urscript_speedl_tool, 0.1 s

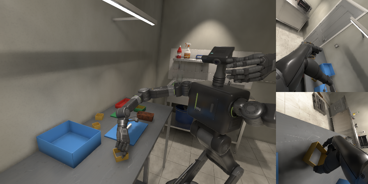R -75 579 667, -29 95 -13, 42 1 -91, 47, tips 15 4 125, 15 87 125, 6 43 72, -10 40 65, -21 39 58. L 324 40 491, -84 17 51, 50 -14 86, 96, tips 15 12 123, 21 -106 124, 4 -106 125, -13 -107 122, -28 -104 102. Base. Camera 618, 1 30 95, 100 -4 0

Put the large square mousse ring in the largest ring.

speedl(in_tool([0.000, 0.000, 0.000, 0.00, 0.00, 0.00]), a=5) # right
rq_move(172) # right
set_thumb([0.002, 0.022, -0.001]) # right
set_index([0.002, -0.020, 0.000]) # right
set_middle([0.000, 0.001, -0.013]) # right
set_ring([0.000, 0.000, -0.018]) # right
set_little([0.000, 0.010, -0.018]) # right
speedl(in_tool([0.000, 0.000, 0.000, 0.00, 0.00, 0.00]), a=5) # left
rq_move(0) # left
set_thumb([0.000, 0.000, 0.000]) # left
set_index([0.000, 0.000, 0.000]) # left
set_middle([0.000, 0.000, 0.000]) # left
set_ring([0.000, 0.000, 0.000]) # left
set_little([0.000, 0.000, 0.000]) # left
set_base([0.000, 0.000, 0.00])
